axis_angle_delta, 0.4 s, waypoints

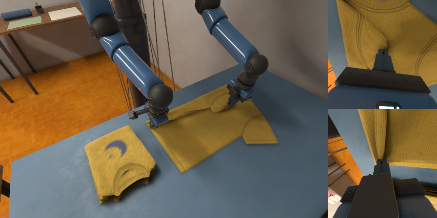R 386 -154 812, -39 -1 -92, 92 0 -39, 4. L 478 198 812, -22 0 -98, 98 0 -22, 4. Base. Camera 834 -333 1362, -63 33 -70, 51 86 -5

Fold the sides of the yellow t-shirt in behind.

right position: 0.8 0.0 0.4; rotation: -0.29 0.95 0.08 0.1; gripper: 3.4
left position: 0.8 0.0 0.2; rotation: 0.37 0.93 -0.01 0.1; gripper: 3.4
base: 0.0 0.0 0.0
